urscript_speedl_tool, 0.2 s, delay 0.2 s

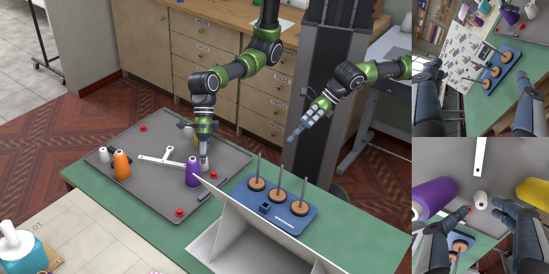R -9 892 1007, 0 100 4, 2 -4 100, 40, tips 0 -29 146, 12 28 147, -12 28 147. L 282 789 993, -68 28 -67, -13 86 50, 126, tips 0 75 145, 12 -74 147, -12 -74 147. Base. Camera 1787, 0 63 77, 100 0 0

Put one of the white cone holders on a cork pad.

speedl(in_tool([0.001, 0.003, 0.047, 0.00, 0.00, 0.00]), a=5) # right
rq_move(175) # right
set_thumb([0.000, 0.000, 0.000]) # right
set_index([0.000, 0.000, 0.000]) # right
set_middle([0.000, 0.000, 0.000]) # right
speedl(in_tool([0.000, 0.000, 0.000, 0.00, 0.00, 0.00]), a=5) # left
rq_move(0) # left
set_thumb([0.000, 0.000, 0.000]) # left
set_index([0.000, 0.000, 0.000]) # left
set_middle([0.000, 0.000, 0.000]) # left
set_base([0.000, 0.000, 0.00])
